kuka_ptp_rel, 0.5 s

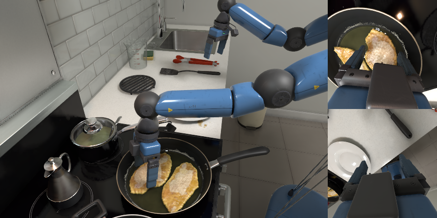R joints -12 51 69 0 -111 27, 696 -81 168, 14 3 -99, -25 -96 -6, 94. L joints 30 56 31 -12 -82 30, 628 582 27, -3 22 -97, 85 -51 -14, 94. Torso joints 718. Camera 319 929 585, 45 -68 -58, -84 -54 -2

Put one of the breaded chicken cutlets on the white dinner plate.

R: PTP_REL {A1 -0.05, A2 -0.02, A3 0.08, A4 -0.03, A5 -0.05, A6 0.03}
L: PTP_REL {A1 1.71, A2 -0.65, A3 0.67, A4 2.41, A5 1.62, A6 5.96}
